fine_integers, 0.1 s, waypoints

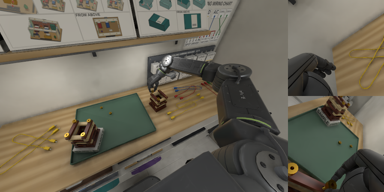R 547 -293 139, 0 0 -100, 11 99 0, 6, tips 13 26 105, 13 52 106, 6 37 56, -9 35 50, -18 34 45. L 402 520 203, 0 0 -100, -97 -26 0, 81, tips 13 10 103, 18 -89 104, 3 -90 105, -11 -90 102, -24 -88 86. Base. Head -25 44. Camera 127 -34 563, 65 -30 -69, -42 -91 0
54686,-29265,13887,1731,31357,-25,579,1342,2600,10473,1308,5206,10574,573,3672,5616,-852,3521,4996,-1834,3416,4532,40157,51967,20350,-24888,19143,-4,8060,1270,1035,10330,1772,-8905,10425,334,-8954,10525,-1052,-9012,10210,-2364,-8789,8573,0,0,0,-4355,7665

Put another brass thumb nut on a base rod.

54686,-29265,13087,1866,31380,64,0,1343,2900,10373,1279,5009,10471,575,3666,5946,-852,3421,5178,-1734,3316,4732,40129,51965,20395,-24840,19243,47,8060,1265,1035,10330,1775,-8905,10425,334,-8954,10525,-1056,-9012,10210,-2366,-8788,8574,1,11,1,-4269,7655
